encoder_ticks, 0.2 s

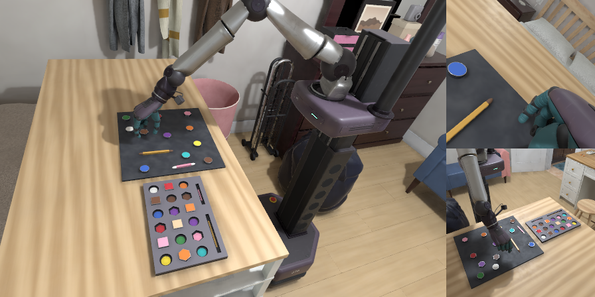R joints 25 66 13 71 41 16 -72, 704 -120 953, 1 3 -100, 97 23 1, 29, tips 15 16 124, 15 78 125, 6 44 74, -10 40 66, -22 39 59. Torso joints 851. Base. Camera 787 699 1591, -34 -69 -64, -93 33 14
2330,2799,2191,2858,2518,2235,1223,29,15,16,124,15,78,125,6,44,74,-10,40,66,-22,39,59,851,0,0,2048

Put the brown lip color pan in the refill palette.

2362,2840,2169,2776,2486,2308,1199,29,15,17,124,15,78,126,6,44,74,-10,40,66,-21,39,59,851,0,0,2048
